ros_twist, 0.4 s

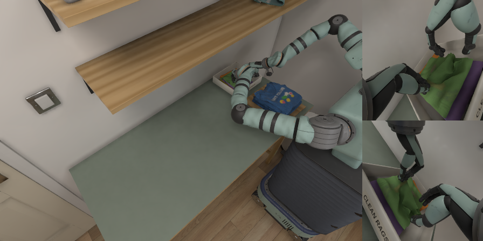R 642 -60 858, 25 6 -97, 92 30 25, 35, tips 13 15 105, 18 63 105, 3 63 105. L 667 39 845, 12 -10 -99, -93 35 -14, 0, tips 12 -39 104, 19 -42 105, 4 -37 105. Base. Camera 63 871 1720, 52 -34 -78, -62 -78 -7

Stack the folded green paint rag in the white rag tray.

right_twist: {linear: {x: 0.000, y: 0.000, z: 0.000}, angular: {x: 0.00, y: 0.00, z: 0.00}}
right_gripper: {position: 0.036}
right_thumb: {thumb_x: 0.000, thumb_y: 0.000, thumb_z: 0.000}
right_index: {index_x: 0.000, index_y: 0.000, index_z: 0.000}
right_middle: {middle_x: 0.000, middle_y: 0.000, middle_z: 0.000}
left_twist: {linear: {x: -0.021, y: 0.002, z: 0.013}, angular: {x: -0.01, y: -0.06, z: 0.00}}
left_gripper: {position: 0.022}
left_thumb: {thumb_x: -0.004, thumb_y: 0.078, thumb_z: 0.014}
left_index: {index_x: 0.005, index_y: -0.070, index_z: 0.013}
left_middle: {middle_x: -0.004, middle_y: -0.061, middle_z: 0.005}
cmd_vel: {linear: {x: 0.000, y: 0.000}, angular: {z: 0.000}}
